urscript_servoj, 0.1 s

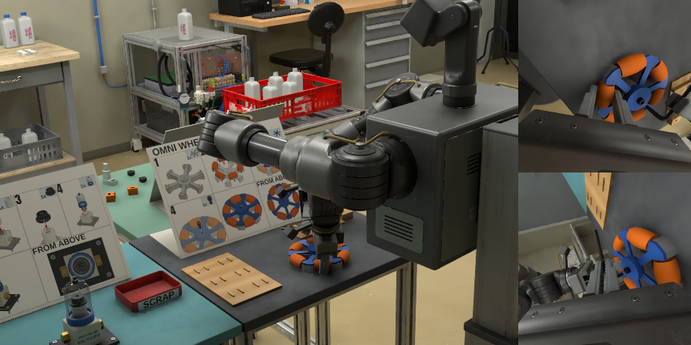R joints 88 13 -121 80 -11 55 -35, 453 45 926, -59 69 -43, 28 -33 -90, 5. L joints 92 7 -116 135 -69 -36 89, 373 68 863, 28 -20 -94, 77 -54 34, 29. Torso joints 732. Base. Camera -805 1187 1697, 73 -58 -34, -64 -77 -5
servoj([1.5344, 0.2312, -2.1139, 1.4017, -0.1870, 0.9602, -0.6121]) # right
rq_move(242) # right
servoj([1.6140, 0.1290, -2.0242, 2.3605, -1.2076, -0.6312, 1.5505]) # left
rq_move(189) # left
set_torso([0.732])
set_base([0.000, 0.000, 0.0000])

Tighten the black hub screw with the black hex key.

servoj([1.5341, 0.2337, -2.1139, 1.4064, -0.1855, 0.9516, -0.6139]) # right
rq_move(255) # right
servoj([1.6142, 0.1285, -2.0242, 2.3608, -1.2079, -0.6313, 1.5515]) # left
rq_move(221) # left
set_base([0.000, 0.000, 0.0001])
